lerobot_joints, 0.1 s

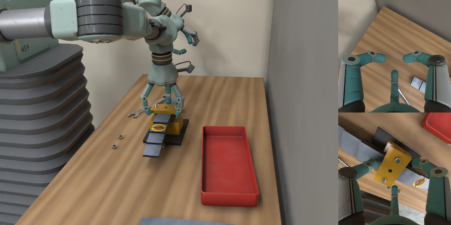R joints 95 1 -109 87 -108 83 -31, 468 75 936, 0 3 -100, 2 -100 -3, 88, tips 0 -53 147, 44 26 147, -45 26 147. L joints 93 75 -96 128 -158 95 -1, 497 419 1039, 57 25 -78, 75 -55 37, 41, tips 0 28 133, 25 -14 133, -25 -14 133. Torso joints 413. Base. Camera 698 -824 1368, -21 87 -44, 98 21 -4
{"right_j1.pos": 94.8, "right_j2.pos": 1.1, "right_j3.pos": -108.7, "right_j4.pos": 86.7, "right_j5.pos": -107.5, "right_j6.pos": 82.7, "right_j7.pos": -31.4, "right_grip.pos": 62, "right_thumb_x.pos": 0.0, "right_thumb_y.pos": -52.5, "right_thumb_z.pos": 146.8, "right_index_x.pos": 44.3, "right_index_y.pos": 25.6, "right_index_z.pos": 146.9, "right_middle_x.pos": -45.1, "right_middle_y.pos": 26.1, "right_middle_z.pos": 146.8, "left_j1.pos": 93.1, "left_j2.pos": 74.7, "left_j3.pos": -96.0, "left_j4.pos": 127.6, "left_j5.pos": -158.1, "left_j6.pos": 94.8, "left_j7.pos": -0.8, "left_grip.pos": 29, "left_thumb_x.pos": 0.0, "left_thumb_y.pos": 28.3, "left_thumb_z.pos": 132.8, "left_index_x.pos": 24.9, "left_index_y.pos": -14.3, "left_index_z.pos": 132.9, "left_middle_x.pos": -24.9, "left_middle_y.pos": -14.3, "left_middle_z.pos": 133.1, "t1.pos": 412.7, "forward.pos": 0.0, "left.pos": 0.0, "turn_left.pos": 0.0}

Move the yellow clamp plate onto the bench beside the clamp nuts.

{"right_j1.pos": 94.4, "right_j2.pos": 1.1, "right_j3.pos": -109.0, "right_j4.pos": 86.6, "right_j5.pos": -107.8, "right_j6.pos": 82.3, "right_j7.pos": -31.2, "right_grip.pos": 62, "right_thumb_x.pos": 0.0, "right_thumb_y.pos": -52.5, "right_thumb_z.pos": 146.8, "right_index_x.pos": 43.9, "right_index_y.pos": 25.1, "right_index_z.pos": 146.4, "right_middle_x.pos": -45.5, "right_middle_y.pos": 26.2, "right_middle_z.pos": 147.1, "left_j1.pos": 93.1, "left_j2.pos": 74.7, "left_j3.pos": -96.0, "left_j4.pos": 127.6, "left_j5.pos": -158.1, "left_j6.pos": 94.8, "left_j7.pos": -0.8, "left_grip.pos": 29, "left_thumb_x.pos": 0.0, "left_thumb_y.pos": 28.2, "left_thumb_z.pos": 132.5, "left_index_x.pos": 24.7, "left_index_y.pos": -14.2, "left_index_z.pos": 132.7, "left_middle_x.pos": -24.7, "left_middle_y.pos": -14.1, "left_middle_z.pos": 133.0, "t1.pos": 412.7, "forward.pos": 0.1, "left.pos": 0.0, "turn_left.pos": 0.0}
